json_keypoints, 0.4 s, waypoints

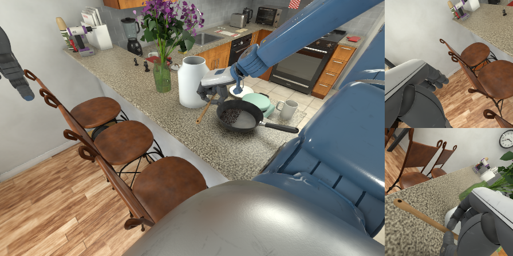R 508 -586 116, 15 -14 -98, 96 27 10, 0, tips 24 55 154, 26 81 156, 9 64 89, -15 61 80, -31 59 72. L 693 -35 366, 0 0 -100, -100 0 0, 136, tips 21 15 175, 30 -149 177, 6 -149 178, -18 -150 173, -40 -147 146. Camera 115 -63 571, 51 -52 -69, -71 -70 0
{"right": {"points": [490.3, -569.0, 233.4, 498.3, -588.8, 114.9, 517.5, -583.5, 116.9], "thumb": [24.4, 54.9, 154.0], "index": [25.7, 80.7, 156.5], "middle": [8.9, 64.1, 88.7], "ring": [-14.5, 60.5, 79.9], "little": [-31.2, 59.3, 72.2]}, "left": {"points": [693.9, -35.1, 486.1, 615.3, -34.9, 366.4, 771.6, -35.1, 365.9], "thumb": [21.5, 15.5, 175.3], "index": [29.9, -148.5, 176.9], "middle": [5.7, -149.1, 177.9], "ring": [-17.7, -149.8, 172.6], "little": [-39.8, -147.1, 145.8]}}

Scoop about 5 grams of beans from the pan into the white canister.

{"right": {"points": [410.4, -612.7, 239.7, 411.5, -606.1, 119.5, 428.0, -595.1, 121.9], "thumb": [25.9, 66.2, 148.0], "index": [27.9, 69.0, 150.3], "middle": [8.9, 63.6, 89.4], "ring": [-14.8, 60.6, 79.9], "little": [-30.4, 58.8, 72.6]}, "left": {"points": [694.7, -34.3, 485.8, 616.2, -34.0, 366.1, 772.5, -34.1, 365.6]}}
